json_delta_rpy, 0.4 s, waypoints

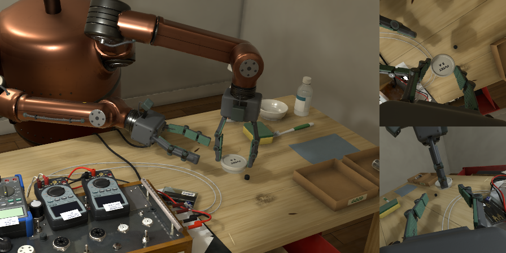R 410 579 893, 6 98 -21, 100 -6 0, 92. L 422 680 898, 0 0 -100, 0 100 0, 73. Camera 1719 836 1659, -86 -19 -47, -25 97 7

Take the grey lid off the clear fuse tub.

{"right": {"position": {"x": 1.7, "y": 13.1, "z": -4.9}, "rotation": {"roll": 0.0, "pitch": 0.0, "yaw": -0.1}}, "left": {"position": {"x": -6.3, "y": -40.8, "z": 22.1}, "rotation": {"roll": -0.3, "pitch": 0.2, "yaw": 0.0}, "grip": 0.46}}
